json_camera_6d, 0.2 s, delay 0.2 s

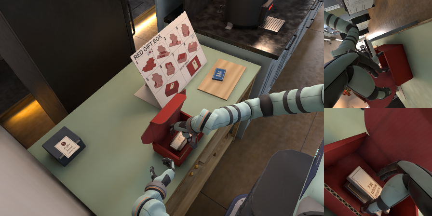R 78 123 943, 7 62 78, -80 -43 42, 66, tips 13 0 104, 18 79 105, 3 79 106. L -11 203 788, -37 -29 88, -89 40 -24, 35, tips 12 -16 104, 18 -63 105, 3 -63 106. Base. Camera 853, -7 -62 -78
{"right": {"position": [0.078, 0.123, 0.943], "rotation": [-0.598, 0.652, -0.467, -0.799, -0.434, 0.417], "gripper": 0.066, "thumb": [0.013, 0.000, 0.104], "index": [0.018, 0.079, 0.105], "middle": [0.003, 0.079, 0.106]}, "left": {"position": [-0.011, 0.203, 0.788], "rotation": [0.282, 0.872, 0.399, -0.885, 0.397, -0.242], "gripper": 0.035, "thumb": [0.012, -0.016, 0.104], "index": [0.018, -0.063, 0.105], "middle": [0.003, -0.063, 0.106]}, "base": [0.000, 0.000, 0.000]}

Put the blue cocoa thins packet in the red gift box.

{"right": {"position": [0.110, 0.072, 0.907], "rotation": [-0.597, 0.651, -0.468, -0.799, -0.434, 0.416], "gripper": 0.066, "thumb": [0.013, 0.001, 0.104], "index": [0.018, 0.079, 0.105], "middle": [0.003, 0.079, 0.106]}, "left": {"position": [-0.011, 0.203, 0.788], "rotation": [0.281, 0.873, 0.399, -0.885, 0.396, -0.243], "gripper": 0.035, "thumb": [0.012, -0.015, 0.104], "index": [0.018, -0.063, 0.106], "middle": [0.003, -0.063, 0.106]}, "base": [0.000, 0.000, 0.000]}
